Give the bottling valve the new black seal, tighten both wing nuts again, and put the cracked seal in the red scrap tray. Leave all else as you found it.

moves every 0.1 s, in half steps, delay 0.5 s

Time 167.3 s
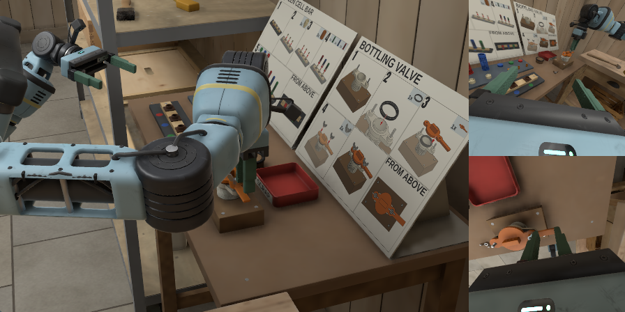C529 R502652497500600500532500405030e478607423 L427639596584515448447499415110e336680587

R455500473
R478500462
R507500463
R530500470
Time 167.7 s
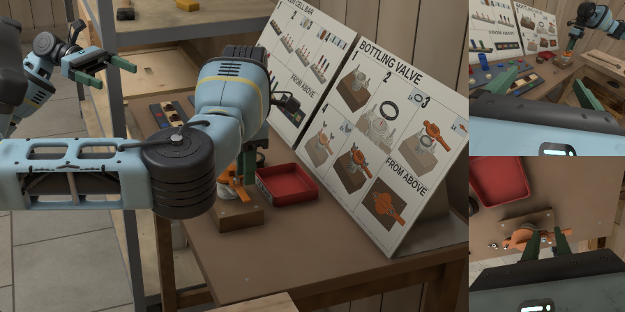C529 R499652503500600500532500405029e479607430 L427639596584515447447499415110e336680587

R546500488
R553500508
R543500527
R520500538
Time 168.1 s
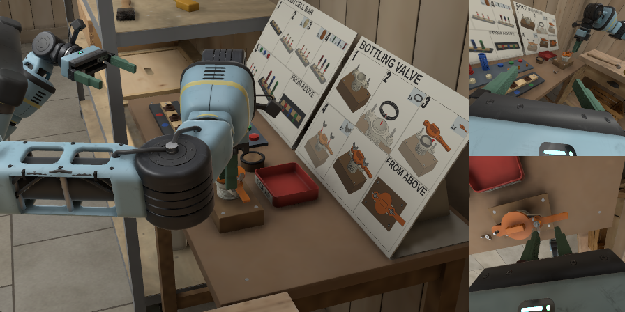C529 R492652498501600500533500405030e478606423 L427639596584515447447499415110e335680587

R493500537
R472500530
R454500512
R447500492
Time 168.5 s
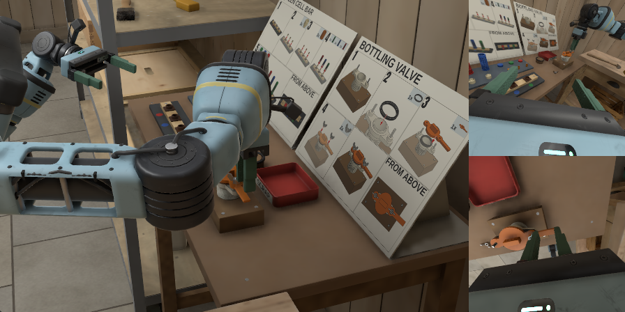C529 R502652497500600500532500405030e478606423 L427639596584515448447499415110e336680587

R457500472
R478500462
R507500463
R530500470
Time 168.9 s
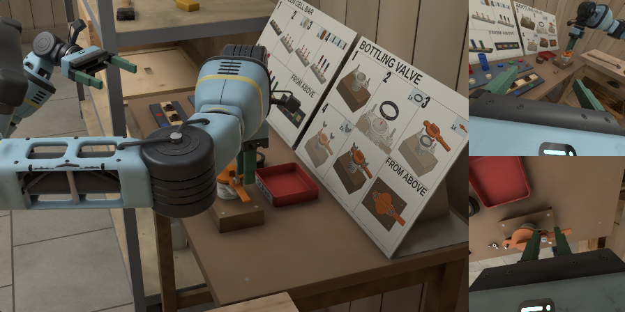C529 R499652503500600500532500405029e479606430 L427639596584515447447499415110e336680587

R546500488
R553498510
R543498528
R520500538
